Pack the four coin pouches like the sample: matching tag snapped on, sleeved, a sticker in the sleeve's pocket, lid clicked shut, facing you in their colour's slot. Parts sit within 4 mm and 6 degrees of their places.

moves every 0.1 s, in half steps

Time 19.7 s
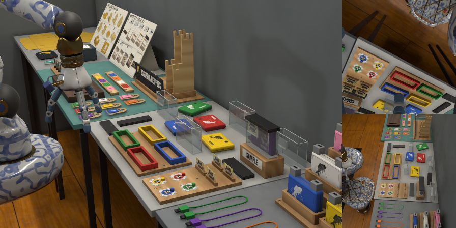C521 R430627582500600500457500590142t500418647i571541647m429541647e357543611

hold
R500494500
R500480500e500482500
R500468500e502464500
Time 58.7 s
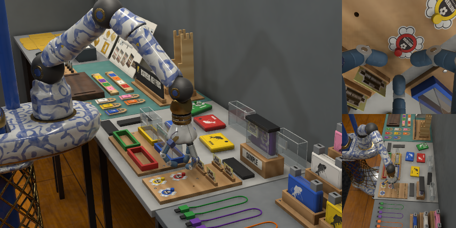C521 R500685620500600500438500579033t500475632i521512632m479512633e447569651

hold
R500508498500498500500t500503500i499499500m502499500
R500518498t500506500i496498500m504497500
R500524498m504497500
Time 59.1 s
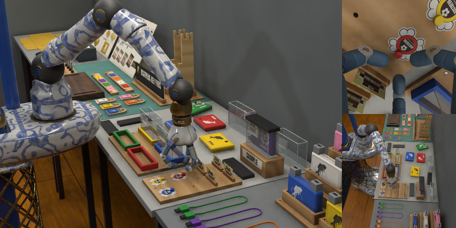C521 R500687620500600500438500578029t500478632i520512632m480511633e447570650

R500524498t500504500i496498500m505497500
R500520498t500503500i496498500m505498500
R500516500t500503500i496498500m505498500
R500510500t500503500i496497500m505497500
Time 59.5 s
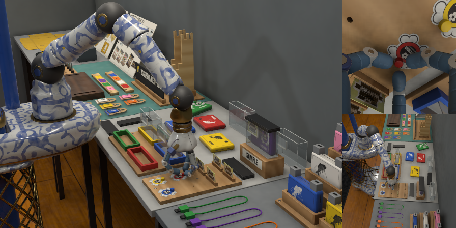C521 R500691619500600500438500578018t500483632i515509632m486508633e449573649

R500504500t500503500i496497500m505497500
R500502500t500504500i496497500m505497500
R500502500t500504500i496498500m505497500
R500502500t500504500i496498500m501500499
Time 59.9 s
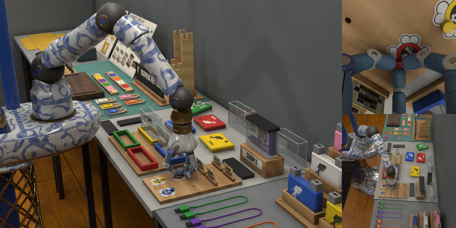C521 R500692619500600500438500578009t500487632i511506633m491505633e449573649

R500504500t500500499i499500500m502499499
Rt500502498i496498497m505497496
R500504500t500504497i493496494m509495494
R500504500t500506496i491495493m510494493e496502491
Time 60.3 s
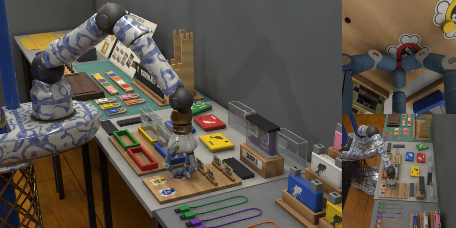C521 R500693619500600500438500578006t500488632i510506632m492505632e449573649

Re496502491
Rt500505497
hold
R500500500
R500478500
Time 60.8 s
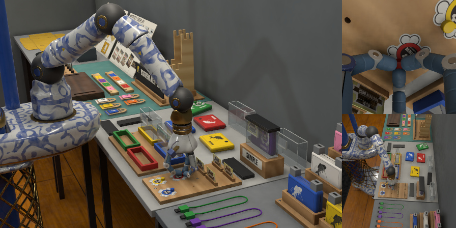C521 R500692619500600500438500578006t500488632i510506632m492505632e449573648

R500450500i492496495m508496495
R500418500t500504498i494497496m506497496
R499396504500502500500
R502398523502518500500t500504497i493496495m507496495
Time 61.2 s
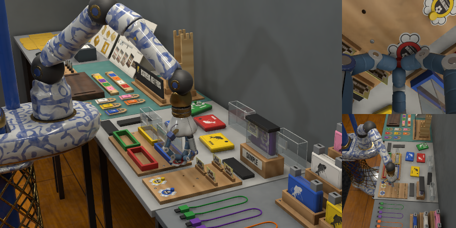C521 R500679619500600499438501578006t500488632i510506632m492505633e443564651

R508414546502536500500t500505496i492496494m508496494
R512442567500552502500t500506496i491495493m509495493
R514466582500564502500
R515482586500570502500
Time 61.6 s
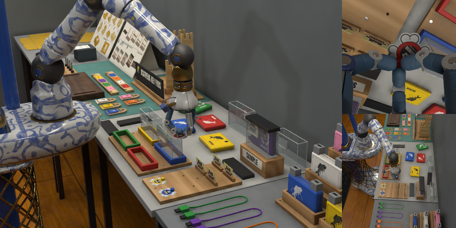C521 R502662631500600500465501594006t500488632i510506632m492505633e439556663

R515490588502570500500
R515498586502568500500
R513502586500570502500e510498559
R513506588500570502500e511502561
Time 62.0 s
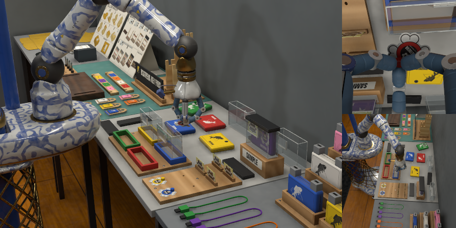C521 R505661653500600500525500597006t500488632i510506632m492505633e441554675

R515510586500568500500
R515512586500570500500
R515514586500570500500
R515514586500570500500
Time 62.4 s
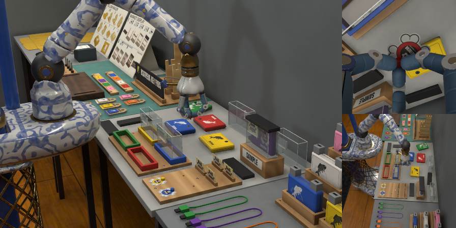C521 R509663673500600500571500570006t500488632i510506632m492505633e443556688

R513516586500568500500
R513518586500568500500
R513522588502570500500
R515522586502570498500
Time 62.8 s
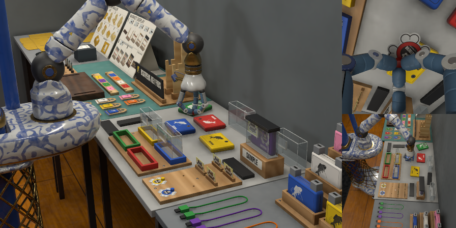C521 R512668692499600500597501524006t500488632i510506632m492505633e445560700

R513522584500570498500
R513524586500570500500
R515526586500568500500
R515528586500568500500e504544566
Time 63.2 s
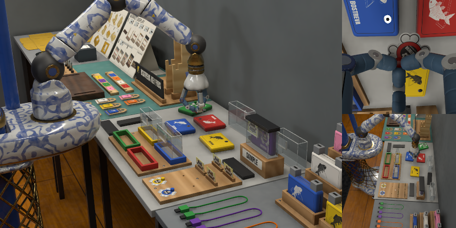C521 R515673712500600500596500471006t500488632i510506632m492505633e446567713

R513530586500570500500
R513532584500568498500
R513532575500562498500
R510528559500548500500
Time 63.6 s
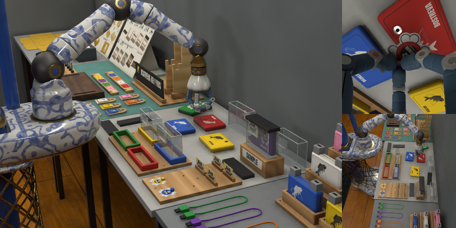C521 R518680730500600500569500428006t500488632i510506632m492505633e447578726

R505524540500532500500
R503514519500516498500
Rt500505497i492496495m507496495
Rt500504497i494497495m506497496
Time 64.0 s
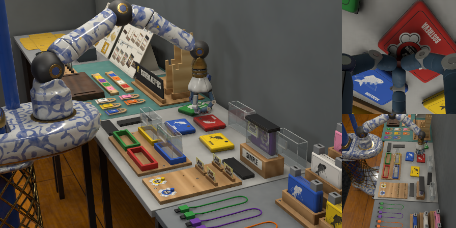C521 R519684736500600500558500418006t500488632i510506632m492505633e447583730

hold
hold
hold
R498506500502502500500
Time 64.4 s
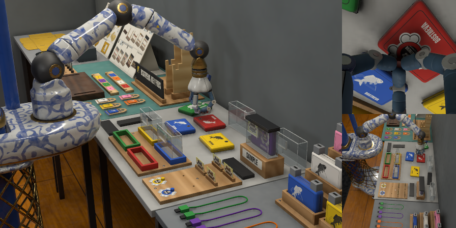C521 R519683736500600500558500418006t500488632i511506632m492505633e447582729

R498514500
R498518498500502500500
R500520500
R500518500
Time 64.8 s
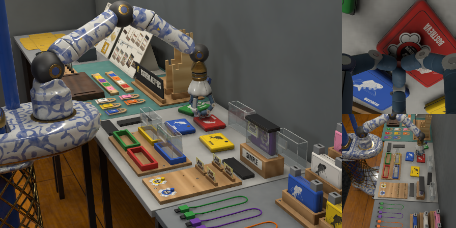C521 R519687735500600501557501418006t500488632i511506632m492505633e448584730

R500514500
R500512500
R500512500
R500516500
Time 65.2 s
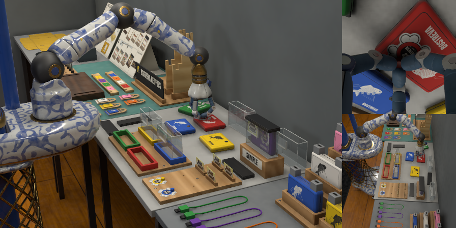C521 R519689735500600501557500418006t500488631i511506632m492505632e449585730

R500520500i492496496m507496496
R500522500t500505498i491495496m508496496
R500522502t500506498i491495495m509495494
hold
hold
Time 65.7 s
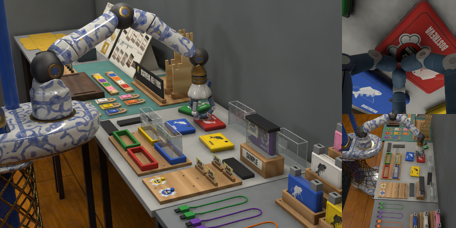C521 R519690735501600501557500418007t500488631i511506631m492505631e449586730

R500510500t500503499i495497498m505497498
R500500500t500500501i499500500m501500500
R498496500t500499500i501500500m499500500
R500494500t500498500i502501500m498501500
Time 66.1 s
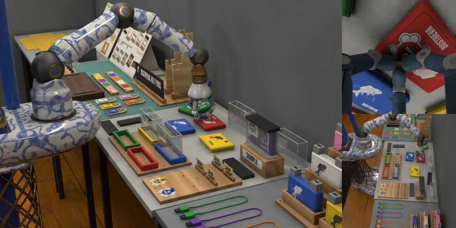C521 R519690735500600501557501418007t500488631i511506631m492505632e449585730

R500494500t500497500i502501500
Rt500493501i506504501m492505501
Rt500489501i509506501m488507501
hold
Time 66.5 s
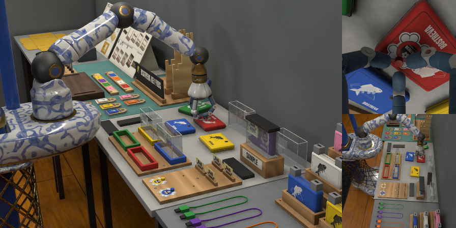C521 R519689735500600501557501418026t500478632i518510632m483510632e449585730

hold
hold
R498474500
R497448493500496500500
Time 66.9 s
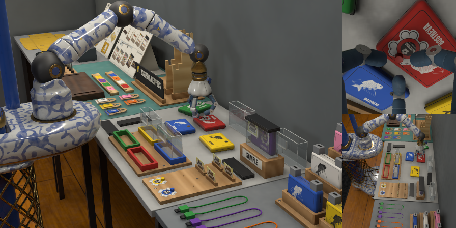C521 R518685735500600501557500418034t500475632i521512632m478512633e448584729

R490426468500486500500
R483416438500474500500
R477422413500462500500
R472438397500454502500
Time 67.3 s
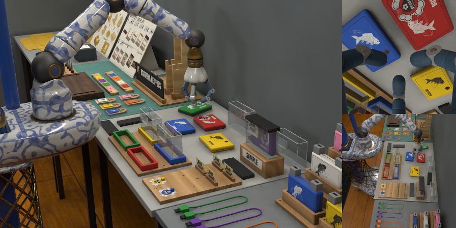C521 R514668720501600501574500433034t500475632i521512632m478512633e443569722

R468452386500450502500e480442442
R466462382500448502500
R465470380498446502500
R465478378498446500500
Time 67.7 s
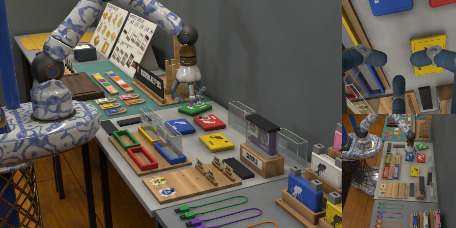C521 R507660694500600501595500468034t500475632i521512632m478512633e438557708

R465484378500446500500
R465488378500446502500
R465496378498446502500
R465502378498446502500
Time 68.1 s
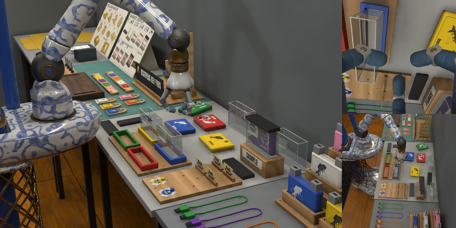C521 R499659667500600501600500509034t500475632i521512632m478512633e436551692

R467506378500446500500
R467512380500446500500
R467518380498446500500
R466528382498448500500
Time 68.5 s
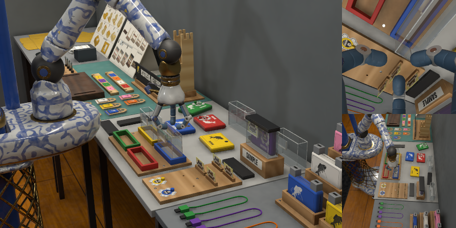C521 R491662640500600501587500549034t500475632i521512632m478512633e436551677

R468538386500450500500
R468550393500452500500
R474566408498458500500
R480578427498466500500e529546442
